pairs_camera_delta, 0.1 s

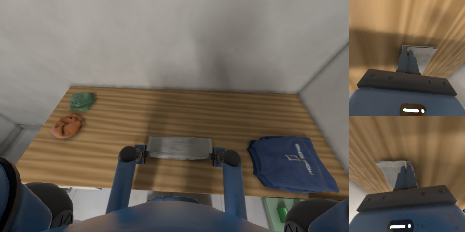R 214 232 810, -11 23 97, -7 97 -24, 3. L -163 221 819, 15 24 96, 3 -97 24, 4. Base. Head 3 54. Camera 1630, 0 -58 -81

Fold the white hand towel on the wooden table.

R: position x=+0 y=-1 z=+11 rotation rx=-0.1 ry=+0.0 rz=+0.0 grip=+2 | L: position x=+1 y=-1 z=+9 rotation rx=+0.1 ry=+0.0 rz=+0.0 grip=-2 | base forward=+0 left=+0 turn_left=+0.0 | head pan=-0.1 tilt=+0.0
